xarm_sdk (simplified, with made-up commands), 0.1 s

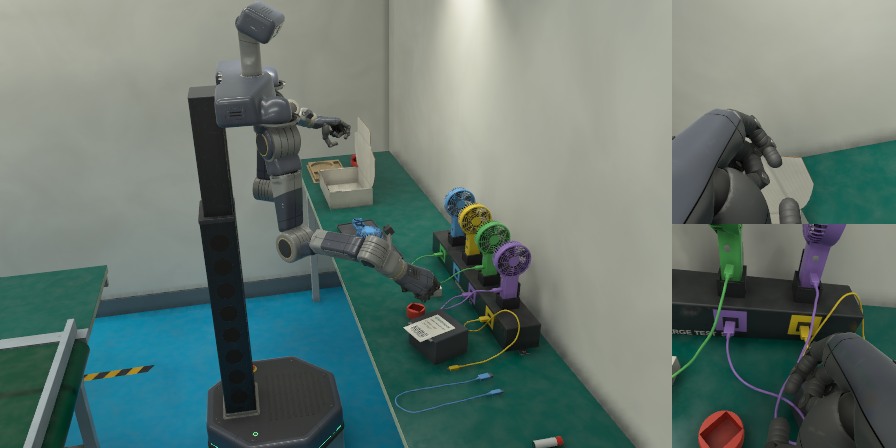R 426 -440 115, 15 43 -89, 94 -34 0, 12, tips 17 28 106, 17 66 107, 6 44 74, -10 40 66, -21 39 60. L 351 349 305, 44 -16 -88, -87 -34 -36, 17, tips 17 -25 106, 17 -70 108, 6 -44 74, -10 -41 66, -21 -39 60. Base. Camera -17 -1897 1051, 13 89 -43, 99 -16 -4
right.set_servo_cartesian([426.1, -439.7, 115.1, 179.9, -27.0, 70.5])
right.set_gripper_position(104)
right.move_thumb(17.5, 27.9, 106.4)
right.move_index(17.5, 65.8, 107.4)
right.move_middle(6.4, 43.6, 74.2)
right.move_ring(-9.8, 40.0, 66.2)
right.move_little(-21.2, 39.3, 59.8)
left.set_servo_cartesian([351.0, 349.3, 304.6, -157.7, -17.0, -75.2])
left.set_gripper_position(151)
left.move_thumb(16.6, -24.5, 106.3)
left.move_index(16.9, -69.5, 107.5)
left.move_middle(6.5, -43.5, 74.3)
left.move_ring(-9.7, -40.5, 66.5)
left.move_little(-21.1, -38.9, 59.8)
base.move(0.0, 0.0, 0.0)

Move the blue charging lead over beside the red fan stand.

right.set_servo_cartesian([426.0, -439.1, 115.0, 179.9, -27.0, 70.5])
right.move_thumb(17.5, 28.2, 106.6)
right.move_middle(6.3, 43.7, 74.6)
right.move_ring(-9.8, 40.1, 66.7)
right.move_little(-20.7, 38.5, 59.3)
left.set_servo_cartesian([350.9, 349.7, 304.6, -157.7, -17.0, -75.1])
left.set_gripper_position(149)
left.move_thumb(16.8, -24.6, 106.3)
left.move_index(16.8, -69.8, 108.0)
left.move_middle(6.5, -43.8, 74.2)
left.move_ring(-9.8, -40.2, 65.8)
left.move_little(-21.3, -39.3, 59.5)
base.move(-7.6, -52.0, -0.9)
